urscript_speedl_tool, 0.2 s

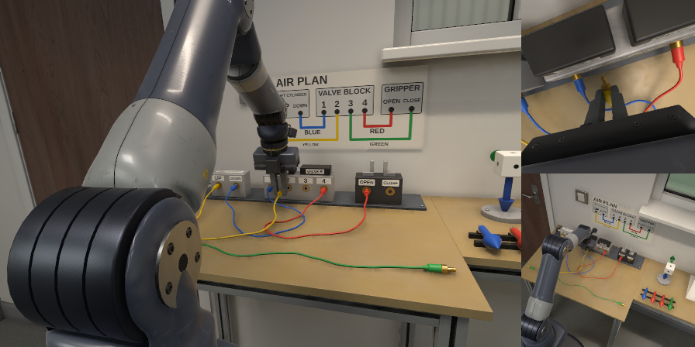R 38 265 817, 8 97 23, 94 0 -33, 13. Camera 318, -2 25 97, 100 6 0

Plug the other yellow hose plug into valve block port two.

speedl(in_tool([0.011, 0.018, 0.002, 0.00, 0.00, 0.00]), a=5)
rq_move(255)
